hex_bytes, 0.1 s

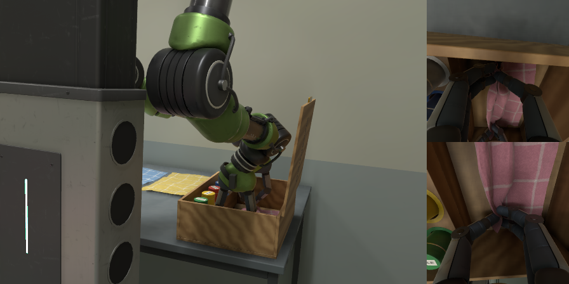R 71 359 880, 2 100 -1, 95 -2 -32, 0, tips 0 -5 141, 12 6 144, -12 6 144. L 133 359 1061, 2 100 -1, 95 -2 -33, 0, tips 0 2 142, 12 -11 145, -12 -9 144. Base. Camera 1200, 1 18 98, 100 -5 0

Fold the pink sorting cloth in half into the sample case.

800800800800800800FFF800800800800800800800800800800800800800800800FFF800800800800800800800800800800800800
